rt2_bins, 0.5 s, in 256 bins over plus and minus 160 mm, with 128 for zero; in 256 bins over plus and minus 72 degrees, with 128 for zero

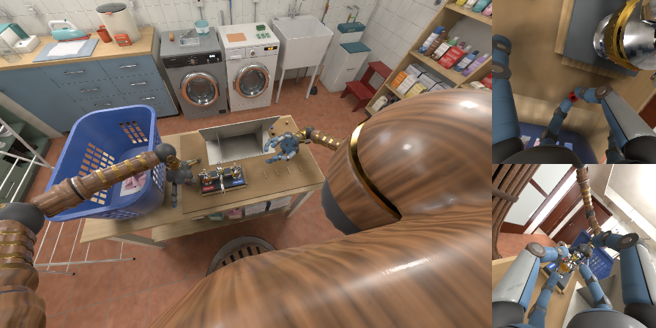R 454 -369 990, -13 98 12, 99 14 0, 38, tips 0 -29 179, 59 0 179, 0 29 178, -59 0 179. L 590 72 831, 0 0 -100, -69 -72 1, 13, tips 0 15 178, 137 0 164, 0 -17 178, -135 0 167. Base. Head -28 58. Camera 97 -35 1659, 46 -25 -85, -47 -88 0

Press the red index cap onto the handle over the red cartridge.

0 128 128 128 128 128 128 206 128 128 128 128 128 128 128 128 128 128 128 128 118 121 187 128 128 128 254 128 128 128 119 128 133 128 128 128 134 128 132 128 128 128 128 128
